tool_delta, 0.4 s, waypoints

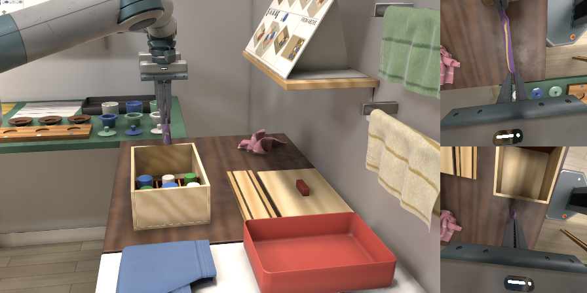R -157 378 1233, 0 100 0, -98 0 -19, 2. L -189 378 1398, 0 100 0, -98 0 -19, 8. Base. Camera 532, 0 35 94, 100 0 0

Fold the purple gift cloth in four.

R500500521500500500499 L500500522500500500498 B500500500
